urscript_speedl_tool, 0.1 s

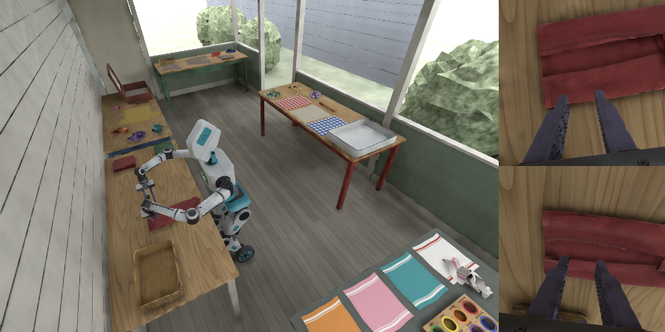R -825 1376 1264, 20 90 -39, 89 0 45, 36. L -748 1377 1112, -16 93 34, 90 -1 44, 35. Base. Camera 1506, -3 64 77, 100 5 0

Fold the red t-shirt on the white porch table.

speedl(in_tool([0.000, 0.000, 0.000, 0.00, 0.00, 0.00]), a=5) # right
rq_move(184) # right
speedl(in_tool([0.000, 0.000, 0.000, 0.00, 0.00, 0.00]), a=5) # left
rq_move(186) # left
set_base([0.000, 0.000, 0.00])
